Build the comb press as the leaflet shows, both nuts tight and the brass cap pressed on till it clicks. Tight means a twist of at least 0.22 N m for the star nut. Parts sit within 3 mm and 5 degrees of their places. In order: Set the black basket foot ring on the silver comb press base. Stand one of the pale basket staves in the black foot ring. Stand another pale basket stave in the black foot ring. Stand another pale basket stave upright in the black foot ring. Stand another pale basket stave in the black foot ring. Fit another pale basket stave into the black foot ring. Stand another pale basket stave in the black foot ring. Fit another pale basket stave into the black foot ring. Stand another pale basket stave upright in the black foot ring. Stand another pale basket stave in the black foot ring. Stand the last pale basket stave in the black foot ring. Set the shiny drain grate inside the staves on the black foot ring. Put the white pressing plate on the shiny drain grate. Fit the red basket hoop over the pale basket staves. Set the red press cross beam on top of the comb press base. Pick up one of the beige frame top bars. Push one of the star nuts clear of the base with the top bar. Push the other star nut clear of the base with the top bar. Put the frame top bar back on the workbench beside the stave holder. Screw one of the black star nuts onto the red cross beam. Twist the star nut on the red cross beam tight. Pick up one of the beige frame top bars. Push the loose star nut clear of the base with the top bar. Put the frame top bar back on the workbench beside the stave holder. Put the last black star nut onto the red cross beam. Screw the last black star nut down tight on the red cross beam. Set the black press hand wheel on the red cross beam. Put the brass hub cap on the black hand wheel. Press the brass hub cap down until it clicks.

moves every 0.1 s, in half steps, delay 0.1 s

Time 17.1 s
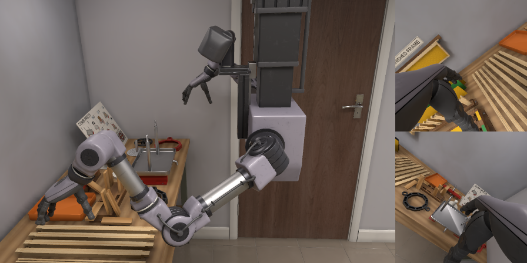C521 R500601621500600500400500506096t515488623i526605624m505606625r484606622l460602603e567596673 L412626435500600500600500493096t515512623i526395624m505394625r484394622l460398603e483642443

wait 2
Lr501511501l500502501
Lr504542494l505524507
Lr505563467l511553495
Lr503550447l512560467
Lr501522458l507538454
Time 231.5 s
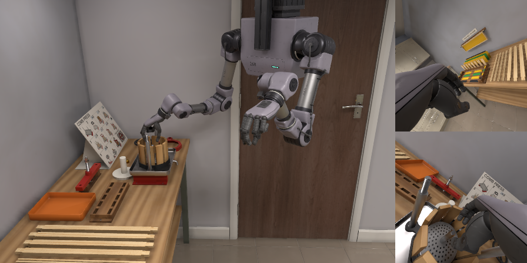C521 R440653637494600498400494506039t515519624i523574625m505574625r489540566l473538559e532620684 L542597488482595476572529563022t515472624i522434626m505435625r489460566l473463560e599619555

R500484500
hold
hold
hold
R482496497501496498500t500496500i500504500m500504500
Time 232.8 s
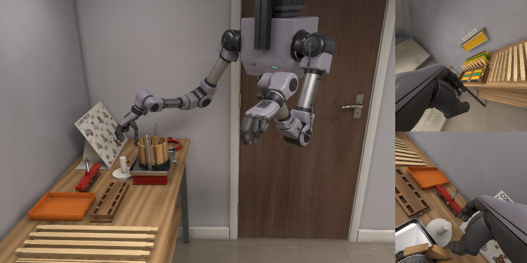C521 R409651632501600501403501474056t515511624i524582625m505582625r489540566l473538559e505612678 L542597488482595476572529563022t515472624i522434626m505435625r489460566l473463560e599619555

R463584479499468502500
R480572483499474502500
R492548487499482502500
R498524496
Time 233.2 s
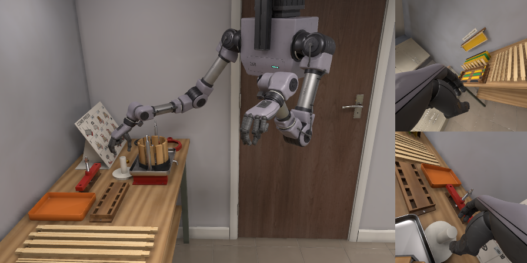C521 R402666629501600501411501454056t515511624i524582625m505582625r489540566l473538559e498609669 L542597487482595476572529563022t515472624i522434626m505435625r489460566l473463560e599619555

hold
R501502498
hold
hold
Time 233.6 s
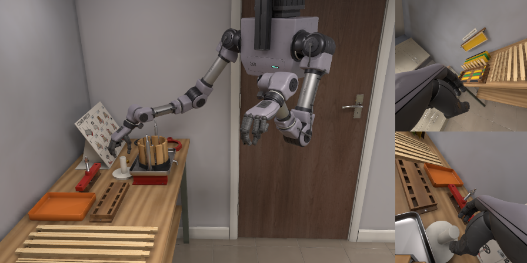C521 R401668628500600500412500452056t515511624i524582625m505582625r489540566l473538559e498609668 L542597488482595476572529563022t515472624i522434626m505435625r489460566l473463560e599619555

hold
R500510500t500504500i500497500m500497500
R500522500t500506500i500495500m500495500
R500534500
R500540500t500504500i500495500m500495500
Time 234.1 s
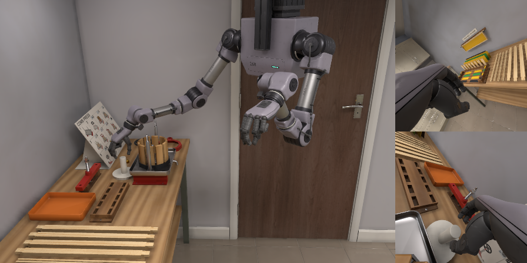C521 R401671628500600500412501452050t515514624i523580625m505580625r489540566l473538559e498609667 L542597488482595476572529563022t515472624i522434626m505435625r489460566l473463560e599619555

R500536500t500504500i500495500m500495500
R502526501i500495500m500495500
R500514500t500504500i500495500m500495500
Rt500504500i500496500m500495500
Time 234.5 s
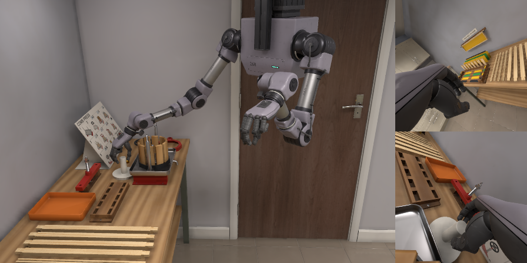C521 R402678628500600500412501452039t515519624i523573625m505573625r489540566l473538559e497609663 L542597488482595476572529563022t515472624i522434626m505435625r489460566l473463560e599619555

Rt500504500i500496500m500495500
Rt500504500i500496500m500495500
Rt500499500i500496500m500495500
Ri500496500m500495500
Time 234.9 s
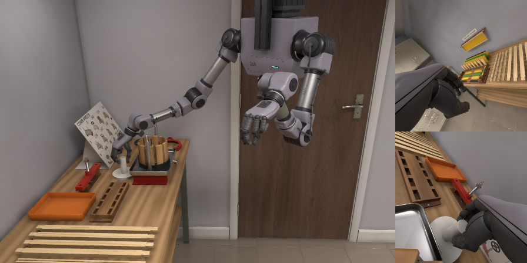C521 R401678628500600500412500452030t515523624i522568625m505567625r489540566l473538559e497609663 L542597488482596476572529563022t515472624i522434626m505435625r489460566l473463560e599619555

Ri500495500m500495500
Ri500495500m500501500
Ri500495500
Rt501508499i500498499m500497499
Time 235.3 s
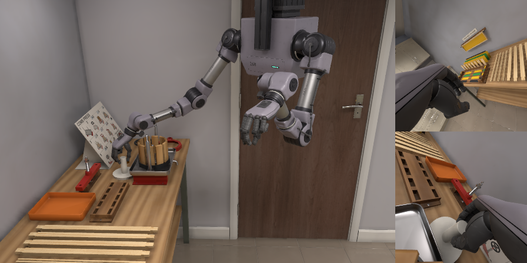C521 R401678628500600500412500452028t515521625i522564625m505563626r489540566l473538559e497609663 L542597488482595476572529563022t515472624i522434626m505435625r489460566l473463560e599619555

Rt501518496i500494498m500491497r500501498l500500498
R499498502r500500497
R495490504t501516496i499492497m500493497r500500497l500500497
R487480508t502519496i499491497m500491497r500500497
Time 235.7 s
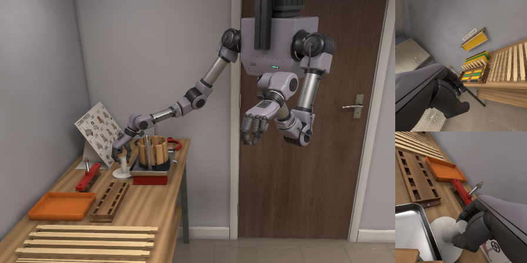C521 R401678628500600500412500453025t515523624i522563625m505562625r489540565l473538558e497609663 L542597488482596476572529563022t515472624i522434626m505435625r489460566l473463560e599619555

R478460513502502504500t502522494i499489496m500489496r500500497l500500498
R470440520501504508500t502523493m500489495r500500497l500500498
R474420521500508510500t503526492i499487496m500487494r500501497l500500498
R480404517502512511500t503529490i499486495m500486493r500501497l500501498
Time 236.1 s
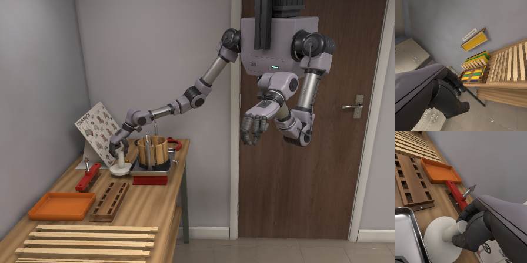C521 R397671631498600501411498454023t515524624i522563625m505562625r489540560l473538555e496608666 L542597487482595476572529563022t515472624i522434626m505435625r489460566l473463560e599619555

R493396512502516507500t503530490i499485495m500485493l500501498
R504390511503520500500r500501498l500501498
R520388510502522494500l500501498
R532394507503522492500
